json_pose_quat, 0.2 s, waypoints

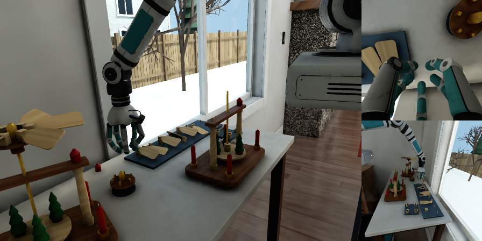R 664 114 79, 0 0 -100, 94 35 0, 35, tips 0 -25 147, 24 -8 147, 15 20 147, -15 21 146, -25 -8 147. Base. Camera 116 718 423, 46 -83 -31, -88 -47 -5
{"arm": {"position": [0.664, 0.114, 0.079], "rotation": [0.001, -0.571, -0.821, -0.002], "gripper": 0.035, "thumb": [0.000, -0.025, 0.147], "index": [0.024, -0.008, 0.147], "middle": [0.015, 0.020, 0.147], "ring": [-0.015, 0.021, 0.146], "little": [-0.025, -0.008, 0.147]}, "base": [0.000, 0.000, 0.000]}

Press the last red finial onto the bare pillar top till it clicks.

{"arm": {"position": [0.664, 0.114, 0.078], "rotation": [0.001, -0.571, -0.821, -0.003], "middle": [0.015, 0.020, 0.146]}}
